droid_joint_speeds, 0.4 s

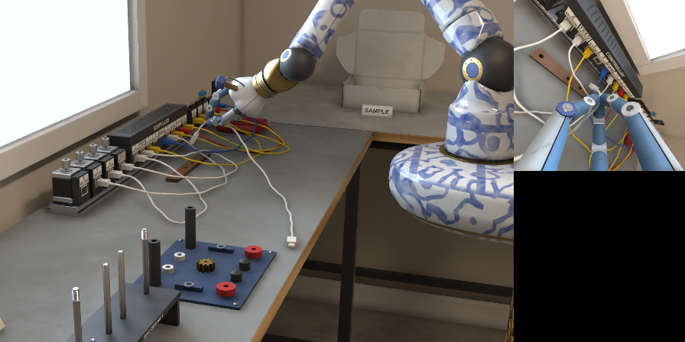R joints 39 42 42 123 34 -43 16, 637 -75 120, 79 -21 -57, 5 -91 41, 1, tips 0 -8 149, 7 4 149, -8 4 149. Torso joints 584. Base. Camera 111 1491 527, 25 -92 -31, -96 -27 2

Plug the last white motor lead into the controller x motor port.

[0.00, -0.02, 0.00, 0.04, 0.04, -0.05, 0.03, 0.94, 0.000, 0.000, 0.000, 0.000, 0.000, 0.000, 0.000, 0.000, 0.000, 0.000, 0.000, 0.000, 0.000]
